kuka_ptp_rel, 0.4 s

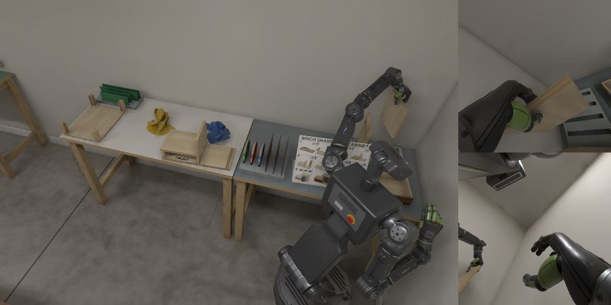R joints -29 11 15 137 -21 49 67, 295 -171 295, 69 68 24, -18 -16 97, 50, tips 15 14 124, 23 80 125, 6 79 125, -10 40 66, -21 39 60. L joints 121 33 -95 29 107 -83 -29, 633 370 437, 6 7 -100, -90 44 -2, 12, tips 15 -33 124, 23 -60 125, 6 -60 125, -11 -42 56, -22 -42 51. Torso joints 460. Base. Camera -938 -479 1528, 33 62 -71, 89 -46 1

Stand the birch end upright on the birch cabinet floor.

R: PTP_REL {A1 0.08, A2 0.04, A3 0.00, A4 -0.03, A5 0.01, A6 -0.08, A7 0.04}
R: GRIP(50.5)
L: PTP_REL {A1 8.83, A2 2.91, A3 -5.22, A4 4.18, A5 -7.15, A6 -1.89, A7 15.09}
L: GRIP(0.0)
